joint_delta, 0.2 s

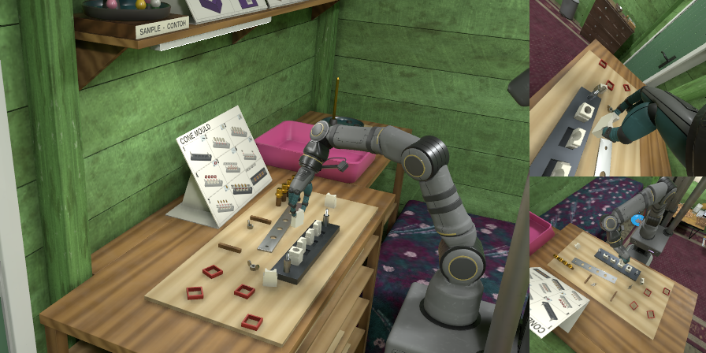R joints -12 22 -35 85 49 84 -103, 490 -7 158, 1 0 -100, 29 96 0, 15, tips 13 19 105, 13 57 105, 5 37 53. Torso joints 425. Base. Camera 0 1325 854, 38 -84 -39, -90 -43 5

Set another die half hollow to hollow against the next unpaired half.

R535514521548467550328485t501511498i502490498m500500500 B500500500
